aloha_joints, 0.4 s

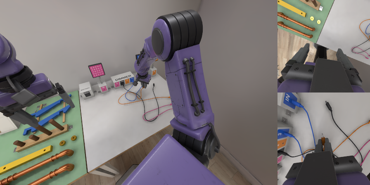R joints 150 5 -22 106 2 -40 64, 483 -454 898, 9 -25 -96, -93 -36 0, 11. L joints 154 16 56 92 2 -103 86, 422 41 1118, 0 0 -100, 0 -100 0, 94. Torso joints 663. Base. Head -42 46. Camera 110 -54 1380, 52 -47 -71, -67 -74 0
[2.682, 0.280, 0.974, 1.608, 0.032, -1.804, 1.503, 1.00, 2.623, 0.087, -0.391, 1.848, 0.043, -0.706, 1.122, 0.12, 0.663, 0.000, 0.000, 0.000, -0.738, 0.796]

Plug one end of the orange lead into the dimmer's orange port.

[2.681, 0.280, 0.973, 1.608, 0.031, -1.803, 1.503, 1.00, 2.512, 0.280, -0.131, 1.607, -0.160, -0.739, 0.691, 0.00, 0.663, 0.000, 0.000, 0.000, -0.737, 0.796]
